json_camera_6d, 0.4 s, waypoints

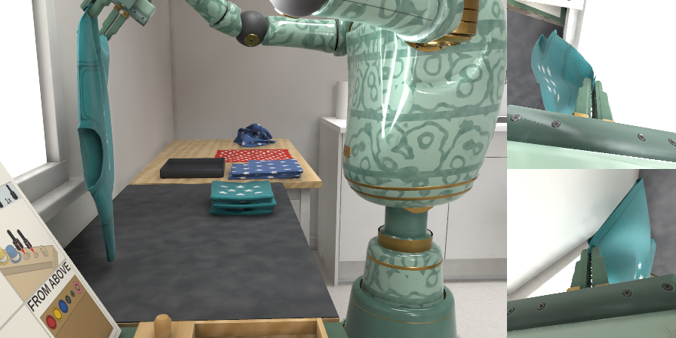R -338 -301 1065, -59 81 0, 77 56 29, 3. L -259 -259 753, -58 81 -1, -80 -58 -15, 4. Base. Camera 1180, -1 -98 -20
{"right": {"position": [-0.338, -0.301, 1.065], "rotation": [-0.231, -0.168, 0.958, 0.774, 0.564, 0.286], "gripper": 0.003}, "left": {"position": [-0.259, -0.259, 0.753], "rotation": [0.124, 0.082, -0.989, -0.803, -0.577, -0.149], "gripper": 0.004}, "base": [0.000, 0.000, 0.000]}

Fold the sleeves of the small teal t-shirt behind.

{"right": {"position": [-0.309, -0.289, 1.071], "rotation": [-0.232, -0.169, 0.958, 0.773, 0.566, 0.287], "gripper": 0.000}, "left": {"position": [-0.230, -0.247, 0.759], "rotation": [0.125, 0.083, -0.989, -0.802, -0.578, -0.150], "gripper": 0.001}, "base": [0.000, 0.000, 0.000]}
